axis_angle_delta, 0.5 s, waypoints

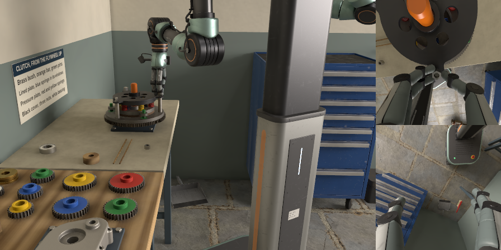R 301 -339 227, 0 0 -100, 0 100 0, 126, tips 0 -75 146, 12 74 147, -12 74 147. L 331 242 140, -2 2 -100, 73 -68 -3, 12, tips 0 14 146, 12 -15 147, -12 -15 147. Base. Camera -878 785 455, 83 -46 -32, -48 -88 1

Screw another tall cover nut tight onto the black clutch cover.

right position: 0.0 0.0 0.0; thumb: 0.0 0.0 0.0; index: 0.0 0.0 0.0; middle: 0.0 0.0 0.0
left position: -0.1 -0.1 -0.1; rotation: 0.00 0.00 -1.00 30.2; gripper: 0.0; thumb: 0.0 -1.8 -0.8; index: 0.0 1.4 -0.6; middle: 0.0 1.4 -0.6
base: 0.0 0.0 0.0
